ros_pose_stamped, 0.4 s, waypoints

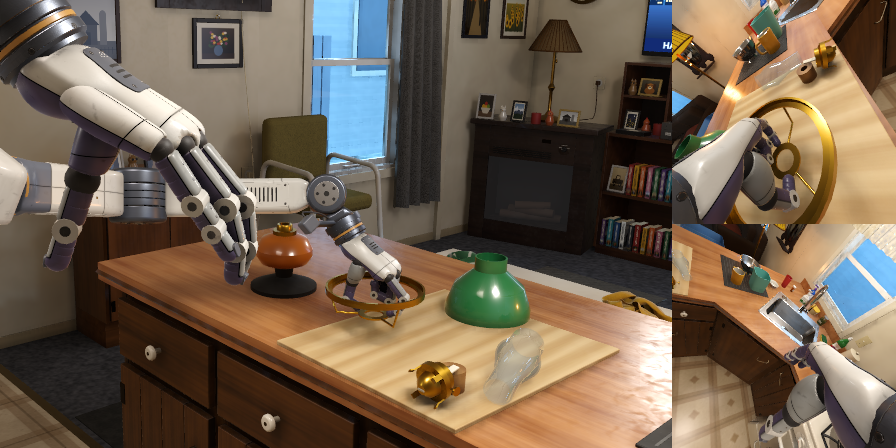R 459 -335 1294, 0 0 -100, 100 0 0, 96, tips 15 -12 123, 21 106 124, 4 106 125, -13 107 122, -28 104 102. L 677 448 956, 0 1 -100, -89 46 1, 29, tips 16 -18 108, 16 -79 108, 6 -44 66, -10 -42 58, -22 -41 53. Base. Camera 566 -842 1449, 3 97 -25, 100 -2 3
right_pose: {position: {x: 0.4592, y: -0.3345, z: 1.2936}, orientation: {x: -0.707, y: -0.707, z: 0.000, w: 0.000}}
right_gripper: {position: 0.0960}
right_thumb: {thumb_x: 0.0149, thumb_y: -0.0120, thumb_z: 0.1231}
right_index: {index_x: 0.0211, index_y: 0.1056, index_z: 0.1242}
right_middle: {middle_x: 0.0039, middle_y: 0.1063, middle_z: 0.1253}
right_ring: {ring_x: -0.0125, ring_y: 0.1067, ring_z: 0.1216}
right_little: {little_x: -0.0281, little_y: 0.1044, little_z: 0.1022}
left_pose: {position: {x: 0.6769, y: 0.4478, z: 0.9562}, orientation: {x: -0.521, y: 0.854, z: 0.004, w: 0.001}}
left_gripper: {position: 0.0286}
left_thumb: {thumb_x: 0.0159, thumb_y: -0.0176, thumb_z: 0.1075}
left_index: {index_x: 0.0157, index_y: -0.0787, index_z: 0.1080}
left_middle: {middle_x: 0.0059, middle_y: -0.0438, middle_z: 0.0656}
left_ring: {ring_x: -0.0099, ring_y: -0.0421, ring_z: 0.0583}
left_little: {little_x: -0.0217, little_y: -0.0406, little_z: 0.0532}
base: {forward: 0.0000, left: 0.0000, turn_left: 0.000}

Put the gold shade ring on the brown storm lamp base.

right_pose: {position: {x: 0.4591, y: -0.3346, z: 1.2936}, orientation: {x: -0.707, y: -0.707, z: 0.000, w: 0.000}}
left_pose: {position: {x: 0.6753, y: 0.4496, z: 0.9573}, orientation: {x: -0.516, y: 0.857, z: 0.002, w: 0.001}}
left_gripper: {position: 0.0143}
left_thumb: {thumb_x: 0.0169, thumb_y: -0.0321, thumb_z: 0.1031}
left_index: {index_x: 0.0182, index_y: -0.0622, index_z: 0.1025}
left_middle: {middle_x: 0.0064, middle_y: -0.0450, middle_z: 0.0640}
left_ring: {ring_x: -0.0099, ring_y: -0.0425, ring_z: 0.0572}
left_little: {little_x: -0.0217, little_y: -0.0417, little_z: 0.0521}
base: {forward: 0.0001, left: -0.0001, turn_left: 0.000}
